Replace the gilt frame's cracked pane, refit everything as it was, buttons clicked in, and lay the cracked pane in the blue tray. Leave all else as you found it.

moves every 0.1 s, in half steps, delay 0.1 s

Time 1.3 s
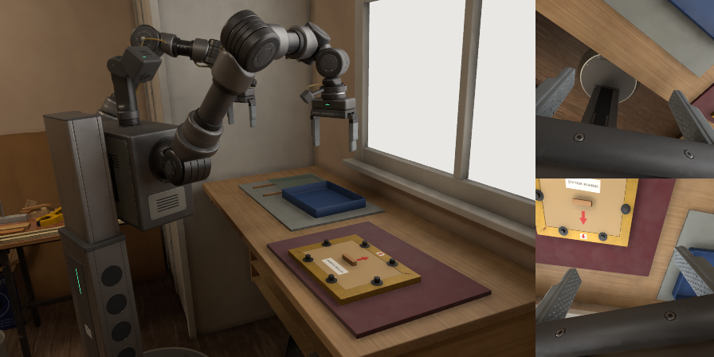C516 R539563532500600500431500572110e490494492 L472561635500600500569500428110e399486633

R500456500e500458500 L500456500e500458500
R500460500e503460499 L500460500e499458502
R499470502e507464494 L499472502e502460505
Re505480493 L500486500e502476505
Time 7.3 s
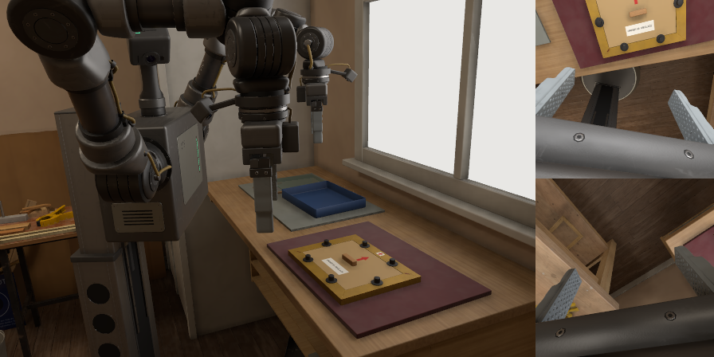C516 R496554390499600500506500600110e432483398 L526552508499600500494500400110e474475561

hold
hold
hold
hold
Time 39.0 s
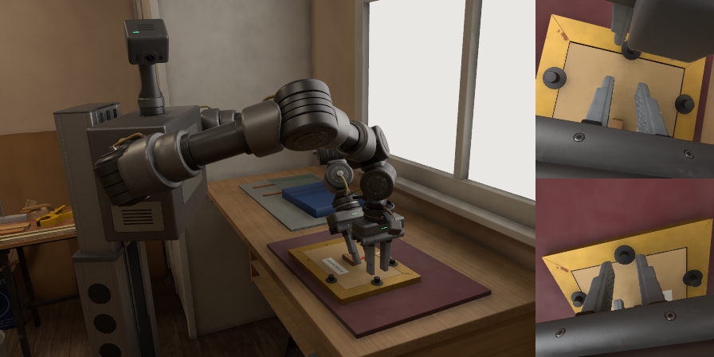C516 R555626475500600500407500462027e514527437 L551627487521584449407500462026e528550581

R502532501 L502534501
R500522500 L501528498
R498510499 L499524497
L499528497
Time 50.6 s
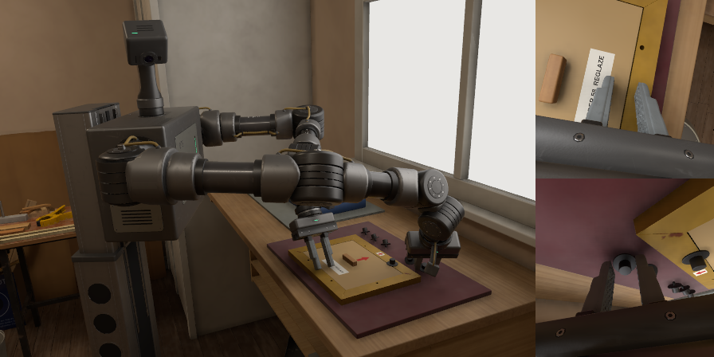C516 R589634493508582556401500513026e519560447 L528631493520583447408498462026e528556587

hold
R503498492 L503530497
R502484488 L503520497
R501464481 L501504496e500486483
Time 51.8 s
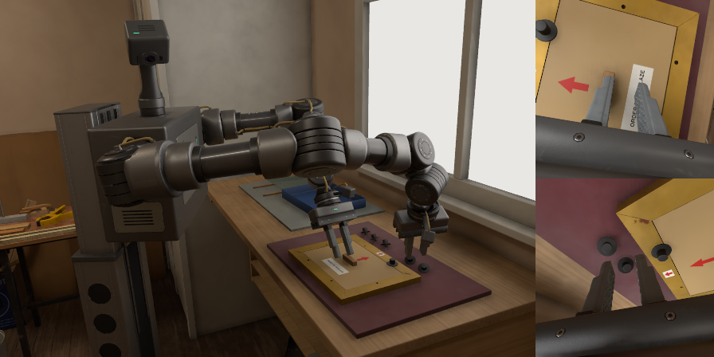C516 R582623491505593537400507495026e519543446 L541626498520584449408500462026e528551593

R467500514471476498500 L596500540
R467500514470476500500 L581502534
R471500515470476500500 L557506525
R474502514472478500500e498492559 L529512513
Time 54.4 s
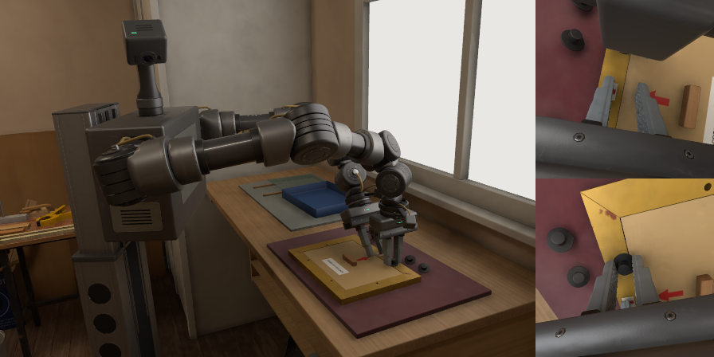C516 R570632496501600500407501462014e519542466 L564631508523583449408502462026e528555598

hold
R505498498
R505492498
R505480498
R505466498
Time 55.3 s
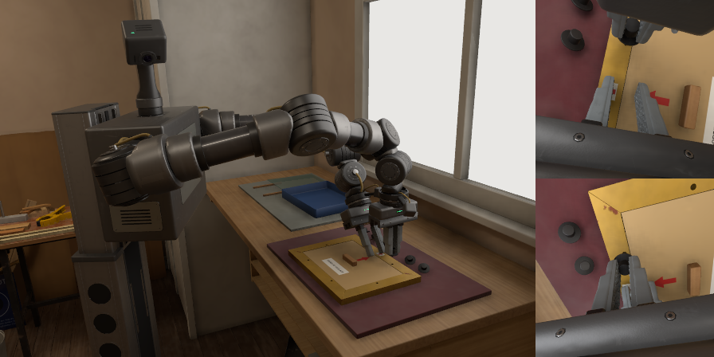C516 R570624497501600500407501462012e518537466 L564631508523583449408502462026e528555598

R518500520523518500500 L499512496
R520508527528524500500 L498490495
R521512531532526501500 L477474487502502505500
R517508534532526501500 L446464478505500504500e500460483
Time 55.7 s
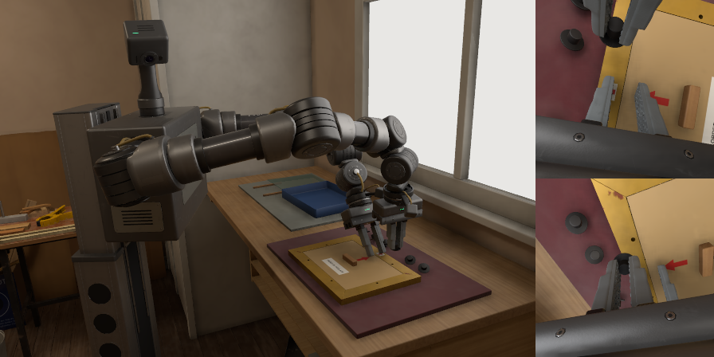C516 R573622500501599511404504472012e519538461 L564631508522583449408501462026e528554598

R514506533532526501500 L422472474509500503500e500462470
R514506531533526504500 L415486471511500504500e500474464
R518510532532524505500 L436500477e501492468
R520512533532524505500 L468510488503500503500e501498481
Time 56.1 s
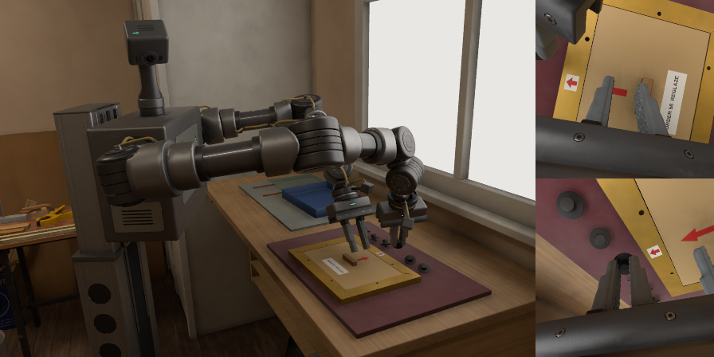C516 R576624507504593535400507495012e520546452 L550625502519587454408500462026e528548593

R517516530530522507500 L490518498e501508492
R512522526525516507500 L497524501e501516496
R509530516518510504500 L497526501e502522494
R504534508 L500522500
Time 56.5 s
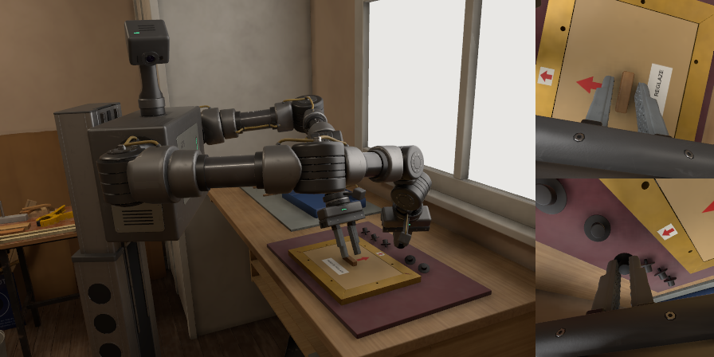C516 R580627513507585553401501511012e520555448 L545628501518588455408499462026e528549590

R501530503 L500512500
R499524502
R500516500
R498508499
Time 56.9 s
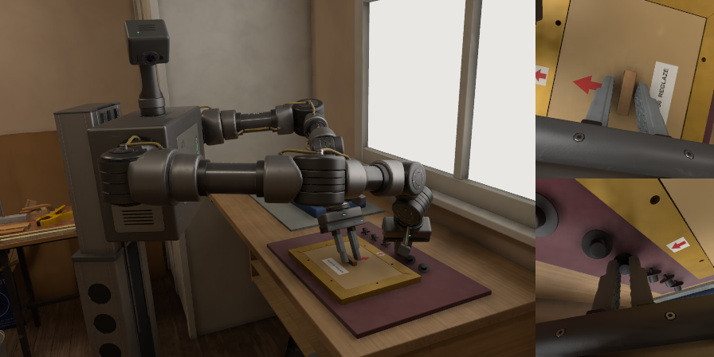C516 R581634515507583556401500513012e520560449 L546631501518588455408499462026e528551590

L500502500
hold
hold
hold
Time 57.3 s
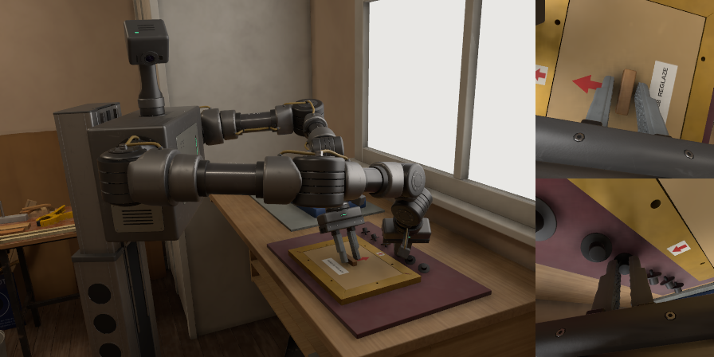C516 R581634515507582556401500513012e520561448 L545631501518588455408499462026e528551590

hold
L498498499
L496498499
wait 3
R500500500500500500500
hold
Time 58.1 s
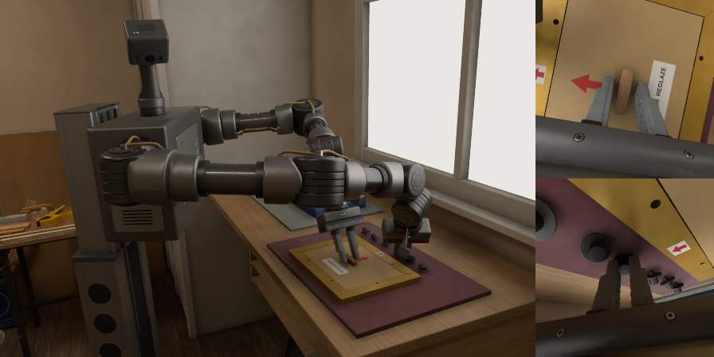C516 R581634515507582556401500513012e520561448 L545631501518588455408499462026e528551590

hold
hold
R500500500500500500514 L500498500502500501474
hold
hold
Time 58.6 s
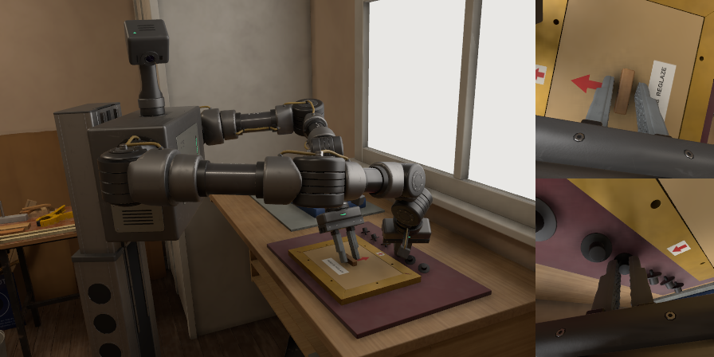C516 R581634515507582556401500513012e520561448 L545631501518588456408499462026e528551590

hold
hold
hold
R501498498 L501500498
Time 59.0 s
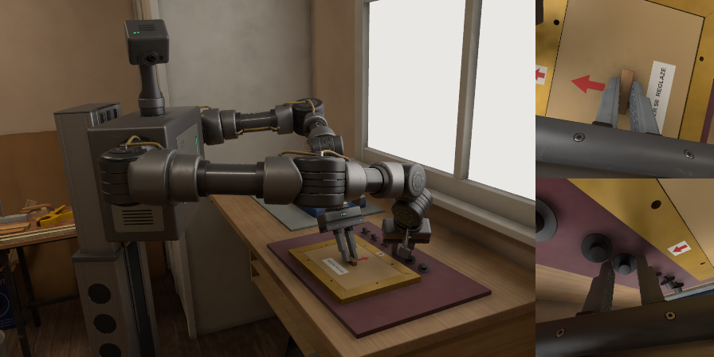C516 R581634515507582556401500513026e520561448 L545631501518588456408499462013e528551590

R498488493 L504500489
R496476488 L510500474
R495456479 L521500444
R495446466497500501500 L529502421
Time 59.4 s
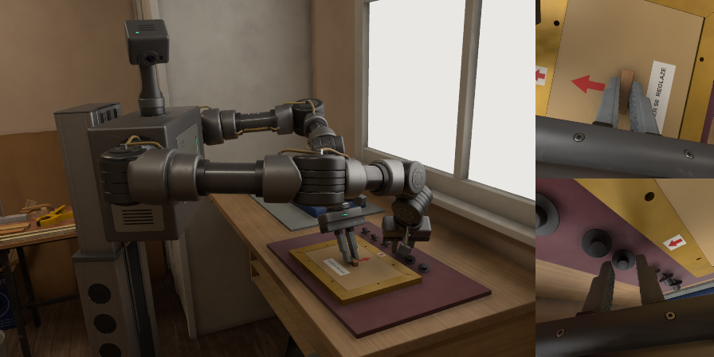C516 R580631514507582556401500513026e519559446 L546631499517588456408499462013e528551587

R496456452492496499500 L533502410
R492478442486490497500 L532502418499500497500
R487496431482486496500 L524502441e489502438
R487504425481486495500 L515500465
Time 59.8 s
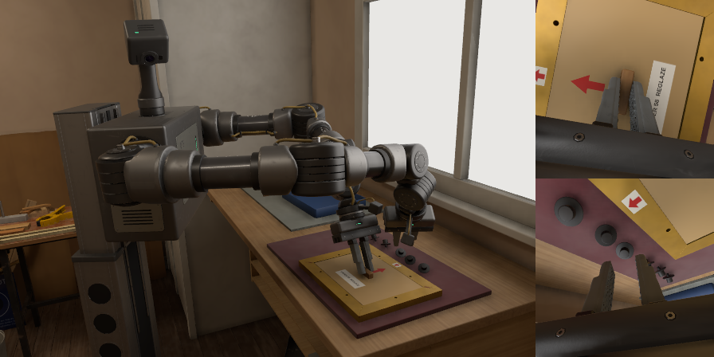C516 R579623505507585552400502510026e519552440 L552631482517588456407499462013e527553570

R487506421479484494500 L507494486
R485508420478484496500 L505486498
R485506420479484494500 L503474503
R486506422478482496500 L501466509
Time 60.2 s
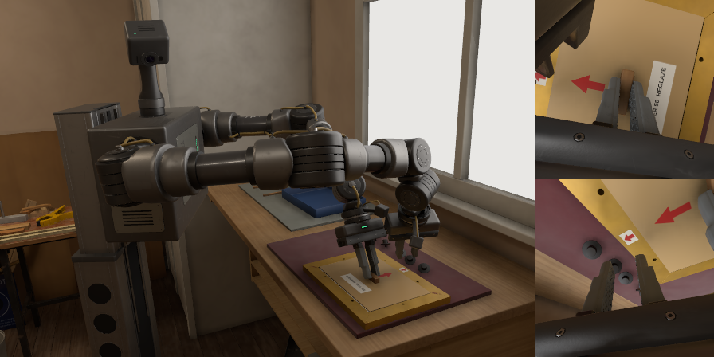C516 R576624488505592540400506498026e517546435 L554630478517588456407499462013e526552566

R486504422478482496500e491468484 L490472526
R486504422477482498500 L481480546
R485504420479484499500 L471490574
R486504422479484499500 L463496595e510488602
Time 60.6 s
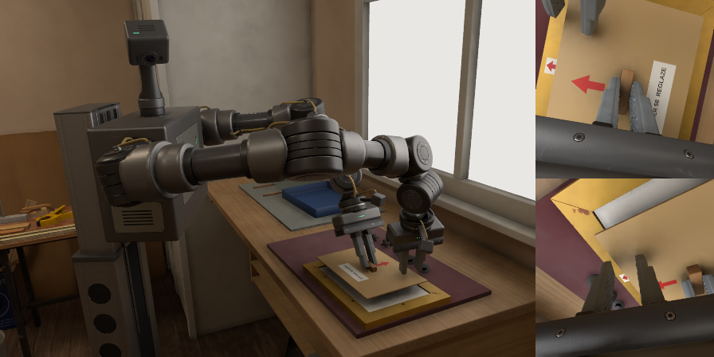C516 R574625474504596527401508486026e515541431 L553625481518588456408500462013e527548572

R486504422478482501500 L460500604e505492608
R486504422478482501500 L457500606e499492602
R486502422478482501500 L457500606e493492602
R486502429480484501500 L458500604
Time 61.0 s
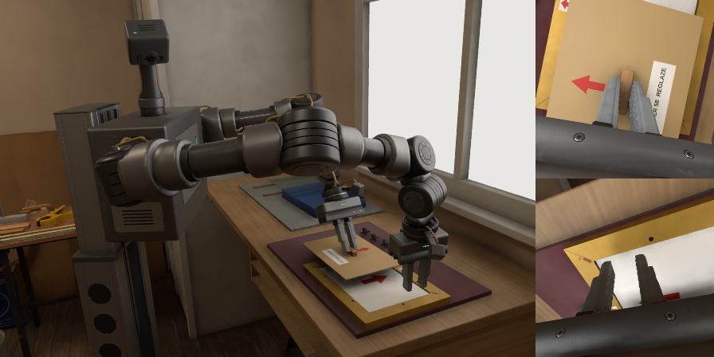C516 R571626455501599511404504471026e513537428 L544624503518588455408500462013e528546593

R491502448487488502500e498502493 L458502604
R495500468491494501500e500508494 L458506604
R496500488496498501500 L462518599
R499500497 L466532588
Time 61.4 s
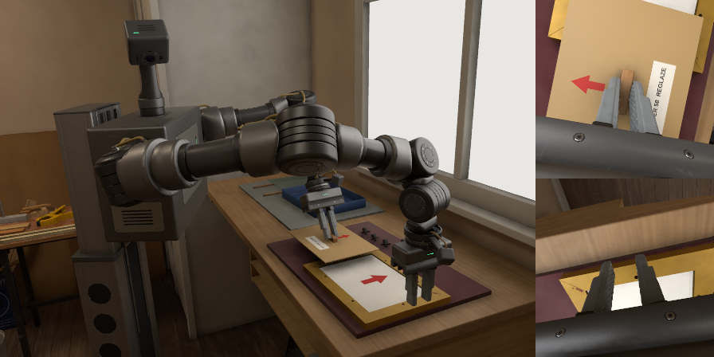C516 R569626444500600501407500462026e512536426 L535625525519588455408500462013e524546615

L477536558
L488536527
L495530507
L498522499
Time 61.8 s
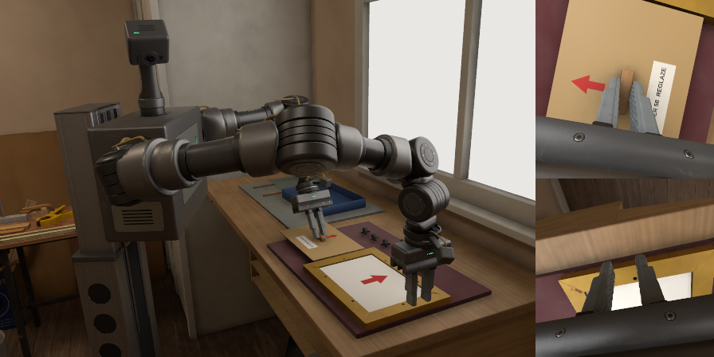C516 R569626444500600500407500462026e512537426 L530632538518588456407500462013e520552627

hold
hold
hold
L500502500
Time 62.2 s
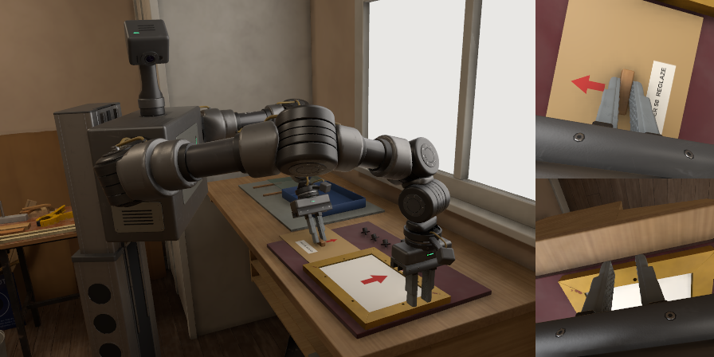C516 R569626443500600500407500462026e512537426 L530634538518588456407500462013e520554627

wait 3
R497498501
R495496502
hold
hold
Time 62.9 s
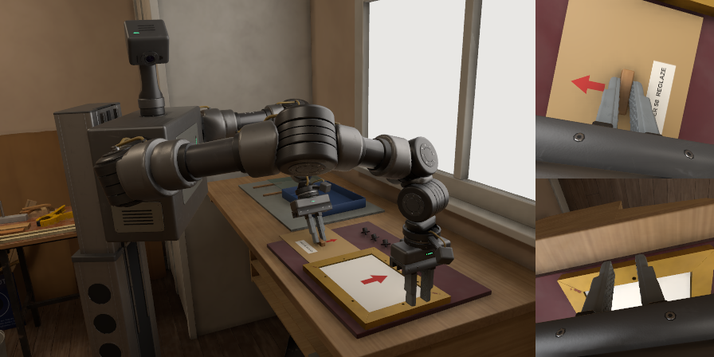C516 R568626444500600500407500462026e512536425 L530634538518588456407500462013e520554627

hold
L500500500
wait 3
R498500499500500500540 L500500500500500500540
R498500499500500500540 L500500500500500500540
R500498500500500500540 L500502500500500500540
R500498500500500500540 L500502500500500500540
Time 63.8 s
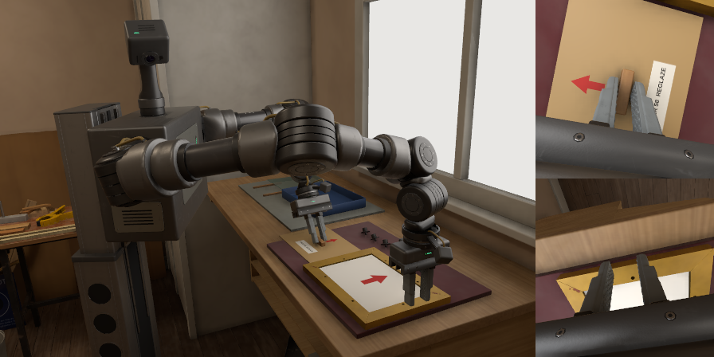C516 R568626444500600500407500462036e512536425 L530634538518588456407500462024e520554627

R500500500500500500530 L500500500500500500540
L500498500500500500527
hold
L500500500
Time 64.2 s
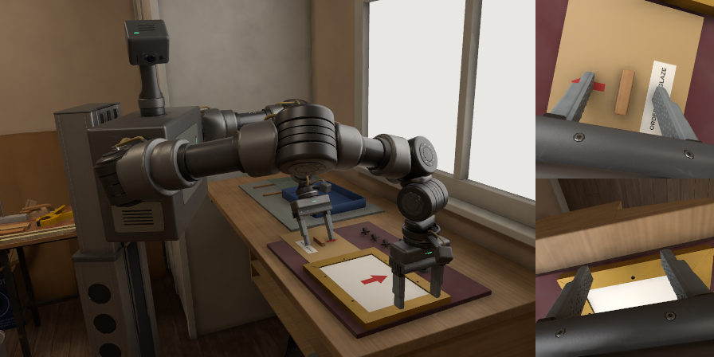C516 R568626444500600500407500462081e512536425 L530634538518588456407500462075e520554627

hold
hold
L500498500
L500486500
L500472500
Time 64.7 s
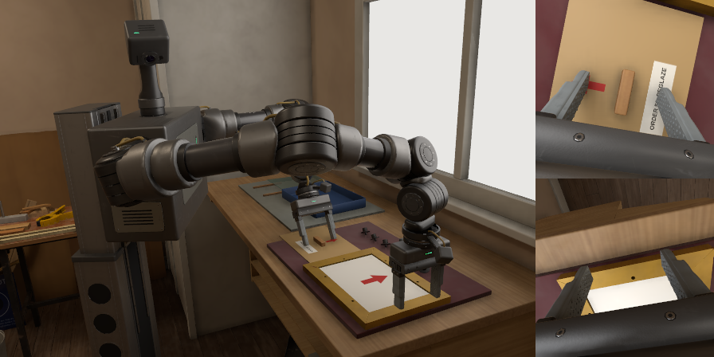C516 R568626444500600500407500462081e512536425 L530634538518588456407500462079e520554627

L503462492506500502500
L507460481513500505500
L514472462522500510500
L519488447529500513500
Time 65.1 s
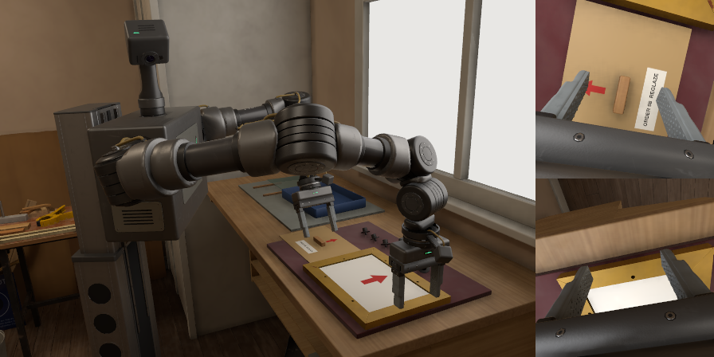C516 R568626444500600500407500462081e512536425 L531627535516591461407500462079e521547623

L524498441536500513500
L524500441536500513500
L521500442536500513500e503466352
L519498447534500512500
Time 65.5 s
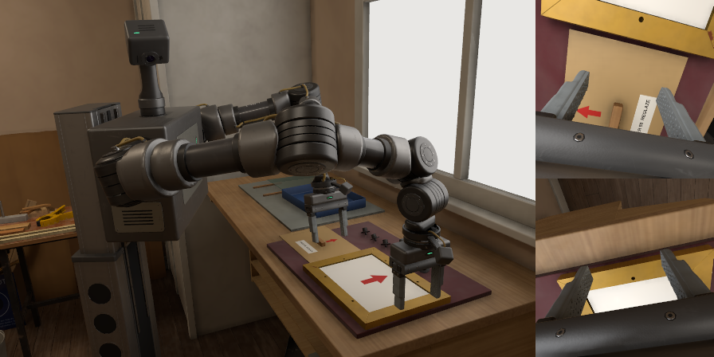C516 R568626443500600500407500462081e512536425 L536626523506599484407499462079e527539596

L516498461524500509500
L509498476515500506500
L505500491
hold
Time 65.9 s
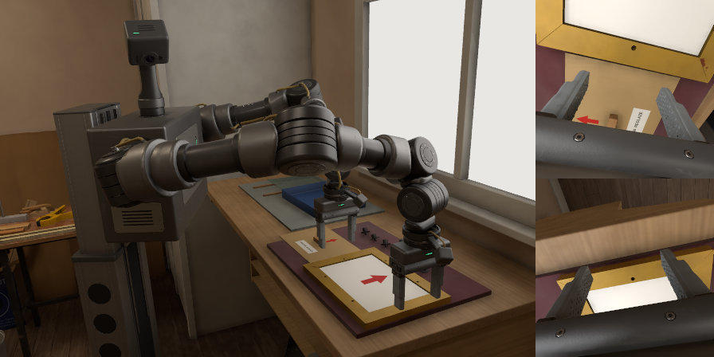C516 R568626443500600500407500462081e512536425 L538626516500600500407499462079e525535573

L500500500
hold
hold
hold
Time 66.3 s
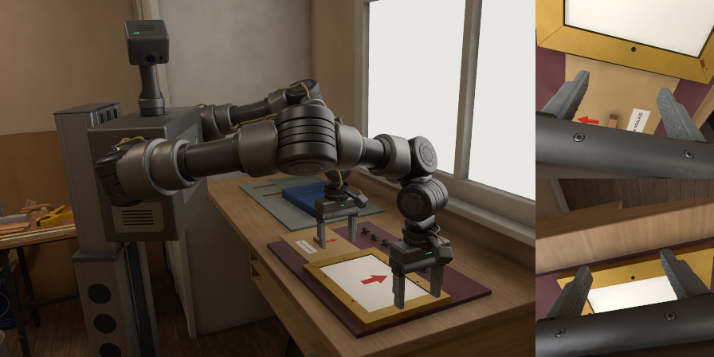C516 R568626444500600500407500462081e512536425 L539626515500600500407500462079e525535571

R500508500 L499508502
R498520499 L498520499
R496532499 L498532499
R496536499 L499538497
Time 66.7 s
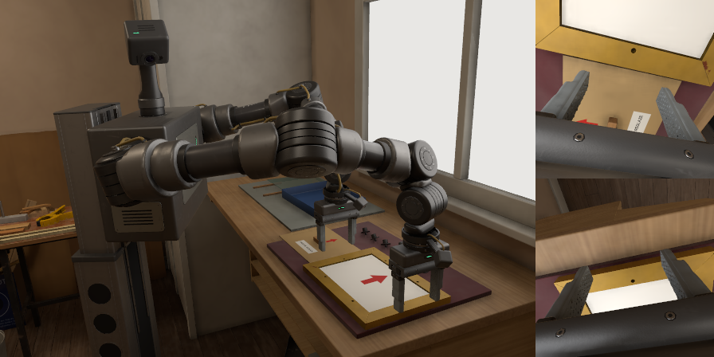C516 R568628444500600500407500462081e512537425 L538628516500600500407500462079e525537571

R496534499 L497536497
R495528502 L497528497
R495516509 L501516492
R494504515 L505504487
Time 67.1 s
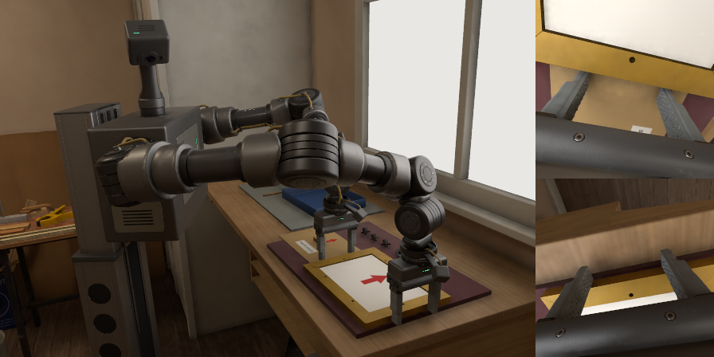C516 R567635443500600500407500462081e513542424 L538635515500600500407500462079e526542570

R494500515 L506500485
R494500515500500500500 L506500483500500500500
R494498517 L506498483
R494494517 L506494483
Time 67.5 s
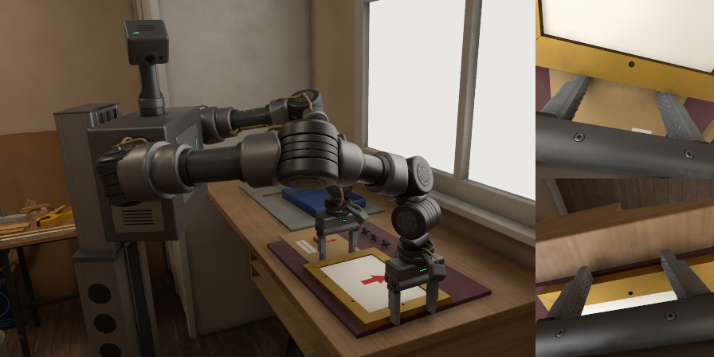C516 R566636444501600498407500463080e513542424 L538636514499600502407500463079e525543567

R495482519 L506482483
R494468523 L503466486
R486458538 L496456501
R477460556 L489456519
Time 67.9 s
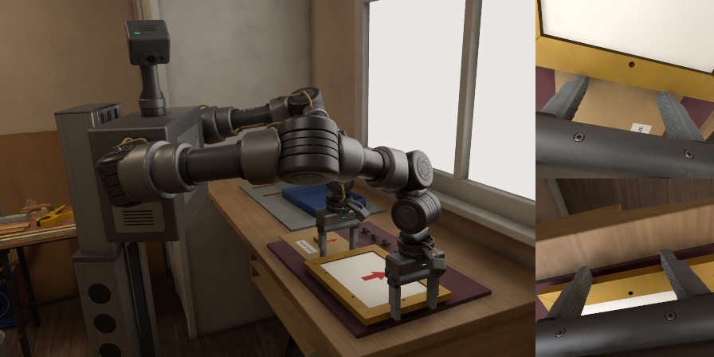C516 R566632445501600498407500463080e512540424 L539632514498600503407500463079e525541567

R469472585 L478470547e506470566
R462486610 L471482573
R457494623 L465490585
R455496624e513494545 L464492587
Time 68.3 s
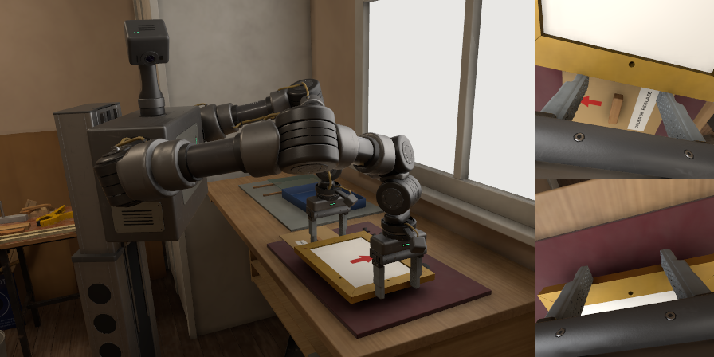C516 R561628459501600497407500463081e513536427 L533628528499600503407500463079e526536580

R455496624 L462494586
R453496621 L463494584
R453496621 L463492584e483492598
R455498624 L464492587e477490598
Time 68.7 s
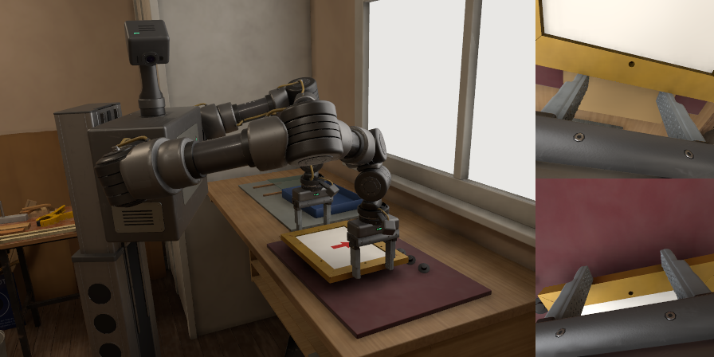C516 R552627480500600497407499463081e515535436 L525628550499600503407500463079e525535601

R455496624 L464494587
R453496621 L463494584
R459498606 L470496570494498498500
R468504588 L477500551
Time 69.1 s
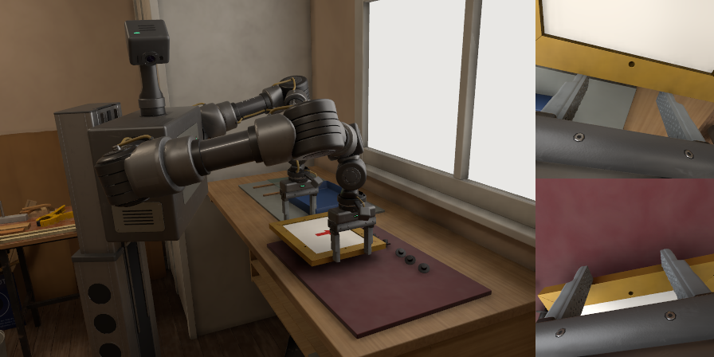C516 R544628501500600497407499463081e518536450 L516628570499600503407500463079e520535621

R479512558 L490508522
R488518534 L499516497
R492522521 L504520484
R493522519 L506520483
